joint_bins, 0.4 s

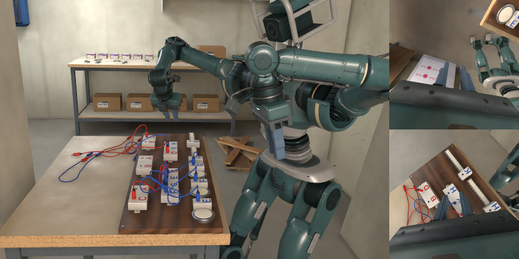R joints 126 60 -129 120 -69 107 17, 295 -335 1028, -44 -32 -84, -59 81 0, 26. L joints 130 53 -117 93 -64 110 13, 412 333 1142, -24 11 -97, -39 -92 -1, 26. Torso joints 410. Base. Camera 976 848 1432, -53 -79 -31, -84 55 3

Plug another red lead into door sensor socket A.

146 174 120 112 118 121 150 60 128 128 128 128 128 128 128 61 128 128 128 128
